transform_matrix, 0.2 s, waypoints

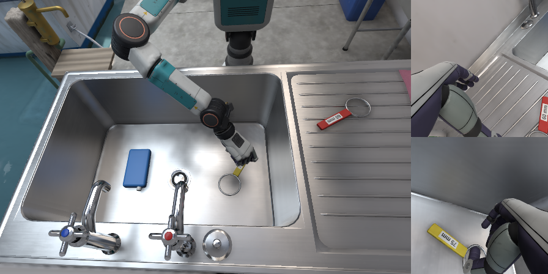R 590 -19 91, 10 -7 -99, 52 85 -1, 20, tips 17 21 105, 17 75 106, 7 37 87, -9 31 79, -18 32 70. L 586 316 521, 0 0 -100, -98 20 0, 93, tips 15 10 122, 21 -103 119, 4 -105 123, -13 -106 119, -28 -102 98. Camera 946 -63 886, -49 -9 -87, -4 100 -8
right matrix: -0.846 0.523 0.100 0.590 0.519 0.852 -0.069 -0.019 -0.122 -0.006 -0.993 0.091; gripper: 0.020; thumb: 0.017 0.021 0.105; index: 0.017 0.075 0.106; middle: 0.007 0.037 0.087; ring: -0.009 0.031 0.079; little: -0.018 0.032 0.070
left matrix: -0.200 -0.980 -0.002 0.586 -0.980 0.200 -0.002 0.316 0.003 0.002 -1.000 0.521; gripper: 0.093; thumb: 0.015 0.010 0.122; index: 0.021 -0.103 0.119; middle: 0.004 -0.105 0.123; ring: -0.013 -0.106 0.119; little: -0.028 -0.102 0.098

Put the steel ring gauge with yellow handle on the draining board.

right matrix: -0.850 0.518 0.101 0.597 0.514 0.855 -0.067 -0.023 -0.121 -0.005 -0.993 0.059; index: 0.016 0.075 0.106; ring: -0.009 0.031 0.078; little: -0.018 0.032 0.071
left matrix: -0.200 -0.980 -0.003 0.586 -0.980 0.200 -0.002 0.316 0.003 0.003 -1.000 0.520
